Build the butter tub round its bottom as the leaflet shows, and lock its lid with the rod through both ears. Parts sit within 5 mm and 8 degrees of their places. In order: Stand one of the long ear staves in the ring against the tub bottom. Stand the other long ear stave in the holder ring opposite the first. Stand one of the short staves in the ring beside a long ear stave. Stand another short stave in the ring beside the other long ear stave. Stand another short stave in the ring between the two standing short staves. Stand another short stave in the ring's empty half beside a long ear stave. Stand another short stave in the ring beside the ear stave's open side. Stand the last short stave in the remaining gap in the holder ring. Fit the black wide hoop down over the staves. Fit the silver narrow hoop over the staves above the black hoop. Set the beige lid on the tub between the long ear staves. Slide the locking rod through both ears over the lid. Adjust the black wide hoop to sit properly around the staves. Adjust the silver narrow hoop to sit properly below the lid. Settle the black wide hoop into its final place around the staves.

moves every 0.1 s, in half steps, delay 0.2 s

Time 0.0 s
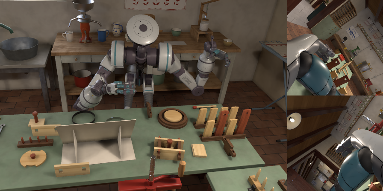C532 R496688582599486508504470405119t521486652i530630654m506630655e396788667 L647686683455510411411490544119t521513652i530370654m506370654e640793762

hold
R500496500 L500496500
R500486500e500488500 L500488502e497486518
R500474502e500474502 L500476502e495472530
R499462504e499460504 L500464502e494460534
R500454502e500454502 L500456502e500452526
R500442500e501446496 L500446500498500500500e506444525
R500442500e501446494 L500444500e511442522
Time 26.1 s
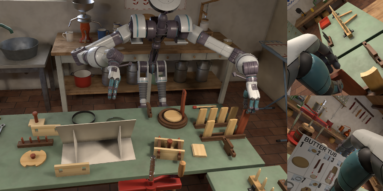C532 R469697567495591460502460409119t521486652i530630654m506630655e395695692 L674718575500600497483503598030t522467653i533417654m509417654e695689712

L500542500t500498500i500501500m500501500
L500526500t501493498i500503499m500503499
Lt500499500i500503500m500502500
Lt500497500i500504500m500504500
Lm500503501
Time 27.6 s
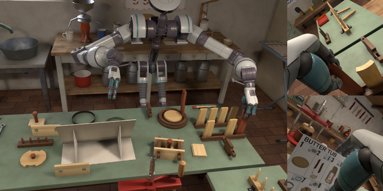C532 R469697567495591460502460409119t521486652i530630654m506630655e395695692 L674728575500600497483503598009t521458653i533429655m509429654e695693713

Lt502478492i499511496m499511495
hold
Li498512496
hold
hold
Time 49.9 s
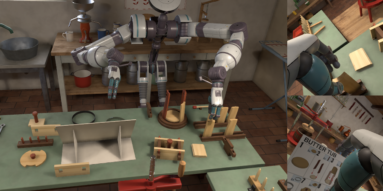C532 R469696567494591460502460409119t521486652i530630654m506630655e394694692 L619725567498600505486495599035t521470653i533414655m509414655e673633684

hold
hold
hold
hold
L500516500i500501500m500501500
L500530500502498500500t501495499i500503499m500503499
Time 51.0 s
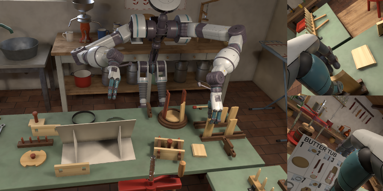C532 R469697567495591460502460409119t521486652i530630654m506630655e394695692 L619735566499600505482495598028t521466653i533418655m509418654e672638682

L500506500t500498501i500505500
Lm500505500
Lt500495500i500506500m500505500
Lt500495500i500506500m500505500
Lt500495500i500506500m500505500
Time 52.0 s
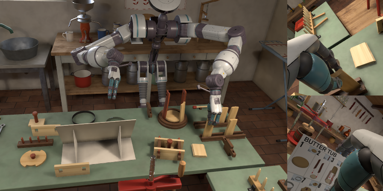C532 R469697567495591460502460409119t521486652i530630654m506630655e394695692 L619738566499600505482495598010t521460654i534430656m509428655e672638681

Lt503475491i498511495m499511495
Lt503477492
Lt503477492i498513496m499512495
hold
hold
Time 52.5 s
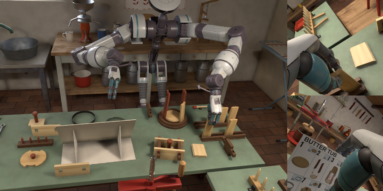C532 R469697567495591460502460409119t521486652i530630654m506630655e394695692 L619738566499600505482495598008t521457653i534430654m509428654e672638681

hold
L500474500
L498452500500504500500
L489448502498518500500
L478472508500536500500e510494510
L470488509500550500500e511504508
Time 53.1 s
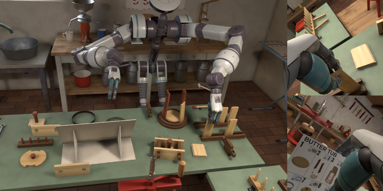C532 R469696567495591460502460409119t521486652i530630654m506630655e394695692 L619732566499600504484496599008t521458653i534430655m509429655e673636683

L464490506500558500500e511514506
L464492508500560500500e511524504
L465496512502560500500e512536502
L465492512500560500500e510538502
L465494514500562500500e505548495
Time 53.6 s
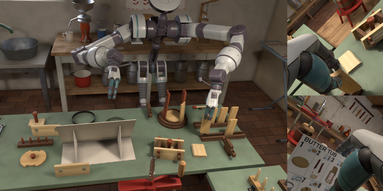C532 R469697567495591460502460408119t521486652i530630654m506630655e394695692 L611729568502600504529495596007t521458653i534430655m509429655e676639684

L463492514502562502500e499548492
L465496516502562502500
L463496516502560502500
L465494516502560500500
L464496518502560500500e472536473
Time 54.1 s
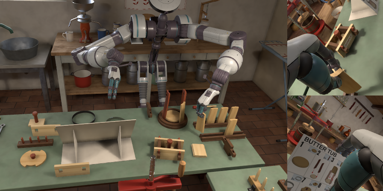C532 R469697567494591460502460409119t521486652i530630654m506630655e394695692 L603727572504600503570495572007t521458653i534430655m509429655e676649683

L464496518502562500500e466528472
L464496518502562500500e461524469
L464496518502562500500e455520466
L466498520502560498500
L466498520502560498500
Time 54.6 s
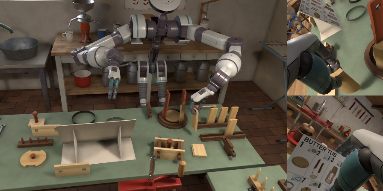C532 R469696567494591460502460409119t521486652i530630654m506630655e394695692 L595725576504600501596496527007t521458653i534430655m509429655e670657677

L464496520502562498500
L464498522502562498500e441506463
L464498522502562498500e439498465
L466498522502560498500e441498467
L468498523502560498500e440500469
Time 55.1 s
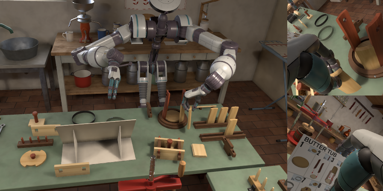C532 R469697567494591460502460409119t521486652i530630654m506630655e395695692 L586724581504600498595496469007t521458653i534430655m509429655e655660668

L468500523502562498500e440500471
L468500523500562498500e442496472
L466500522501562496500e441496476
L468498523501560496500e445494478
L465498524500560498500e447492479
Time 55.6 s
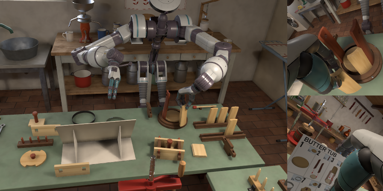C532 R469697567494591460502460408119t521486652i530630654m506630655e395695692 L578724586502600496570496429007t521458653i534430655m509429655e645661662

L469502525500562498500e450494481
L469502525500562498500e454492484
L469502525501562496500e458492487
L469504527501560496500e462492487
L469504525500560498500e465476490
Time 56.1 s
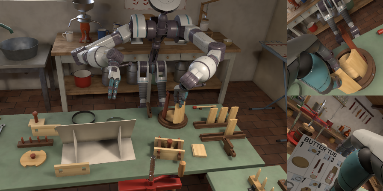C532 R469696567494591460502460409119t521486652i530630654m506630655e395695692 L570724593500600495520495402007t521458653i534430655m509429655e631659657

L471504525500560498500e467460492
L475508526500554498500e473468493
L481510525500544498500
L489506516500526498500
hold
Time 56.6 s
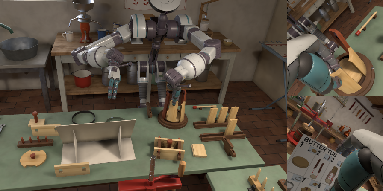C532 R469697567495591460502460409119t521486652i530630654m506630655e395695692 L563725598499600495474495404007t521458653i534430655m509429655e625653656

hold
hold
hold
L500502502500504500500
L497504504500510500500t504477492i497513495
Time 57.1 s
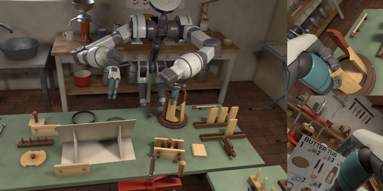C532 R469697567495591460502460409119t521486652i530630654m506630655e394695692 L562726600499600496463496407007t521458653i534430655m509429655e625653655

L495508507502516498500
L493508507502518498500
L493510507500518498500
L493508507500516498500
L495508507501516496500
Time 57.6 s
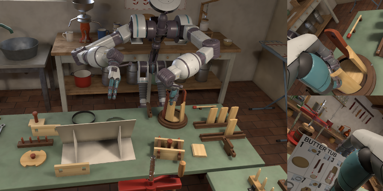C532 R469697567495591460502460409119t521486652i530630654m506630655e394695692 L561728602499600497453497412007t522458653i533430655m509429654e623653655

L495508507500516498500e492492499
L497510504500512498500
L500510502
L500512500
L500512500
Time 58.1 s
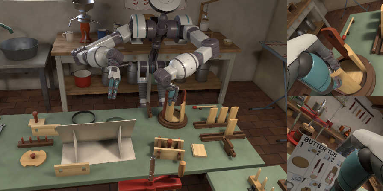C532 R469696567495591460502460409119t521486652i530630654m506630655e394695692 L560730603501600497443498418007t522458653i533430655m509429654e622652655

L498512498
L496512497500502500500
L494510497500504500500
L496510499
L498512500
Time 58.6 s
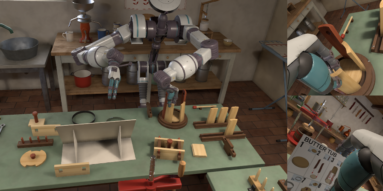C532 R469697567495591460502460409119t521486652i530630654m506630655e394695692 L560733603501600497442498419007t522458653i533430655m509429654e621655654

L500514500
L500512500
L500500500
hold
hold
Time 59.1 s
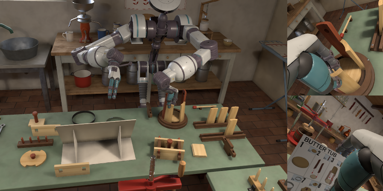C532 R469696568495591460502460409119t521486652i530630654m506630655e395695692 L559734603501600497441498419007t522458653i533430655m509429654e620656654

hold
hold
hold
Lt501485496i499509497m499507497
Lt500496499i500502499m500502499
